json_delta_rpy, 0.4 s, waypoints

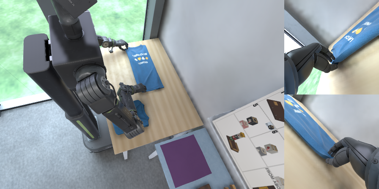R 365 0 823, 37 9 -93, 91 19 38, 13, tips 12 26 104, 18 51 105, 3 52 105, -11 51 102, -24 52 92. L 362 429 823, 46 3 -89, -88 -5 -46, 15, tips 12 -25 105, 17 -52 105, 3 -53 105, -10 -53 102, -23 -54 92. Base. Camera 110 -511 1803, 22 42 -88, 94 -32 9

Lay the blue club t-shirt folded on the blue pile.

{"right": {"position": {"x": -2.0, "y": 0.1, "z": 4.1}, "grip": 0.27, "thumb": {"thumb_x": 0.1, "thumb_y": -4.8, "thumb_z": 0.2}, "index": {"index_x": 0.0, "index_y": 5.6, "index_z": 0.0}, "middle": {"middle_x": 0.0, "middle_y": 5.7, "middle_z": 0.0}, "ring": {"ring_x": 0.0, "ring_y": 6.8, "ring_z": 0.0}, "little": {"little_x": 1.0, "little_y": 6.8, "little_z": 0.0}}, "left": {"position": {"x": -1.6, "y": 0.1, "z": 4.1}, "grip": 0.29, "thumb": {"thumb_x": 0.1, "thumb_y": 4.7, "thumb_z": -0.1}, "index": {"index_x": 0.2, "index_y": -5.9, "index_z": 0.0}, "middle": {"middle_x": 0.0, "middle_y": -5.3, "middle_z": 0.0}, "ring": {"ring_x": 0.0, "ring_y": -5.7, "ring_z": 0.0}, "little": {"little_x": 0.0, "little_y": -5.8, "little_z": 0.0}}, "base": {"forward": -0.2, "left": 0.2, "turn_left": 0.0}}
